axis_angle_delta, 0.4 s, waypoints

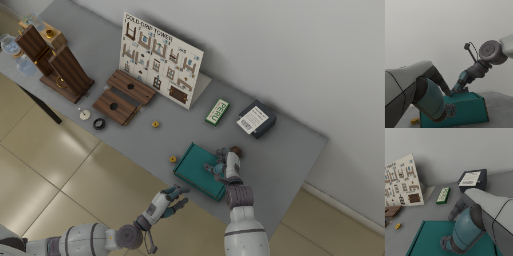R 696 -114 84, 2 77 -63, 99 -12 -12, 26, tips 20 26 153, 22 91 154, 9 54 93. L 515 -87 95, 71 -45 -54, -65 -13 -75, 12, tips 22 -35 153, 23 -81 155, 9 -55 93. Base. Camera 290 -377 1461, 33 26 -91, 46 -88 -9

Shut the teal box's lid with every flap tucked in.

right position: -0.1 0.0 -0.8; rotation: -0.10 -1.00 0.00 4.3; gripper: 2.3; thumb: -0.4 0.2 -0.1; index: -0.1 -0.2 0.0; middle: 0.0 0.0 0.0
left position: -1.6 0.1 0.7; rotation: -0.74 -0.47 0.48 0.3; gripper: 1.2; thumb: 0.0 0.0 0.0; index: 0.0 0.1 0.0; middle: 0.0 0.0 -0.1
base: -0.1 0.0 0.0
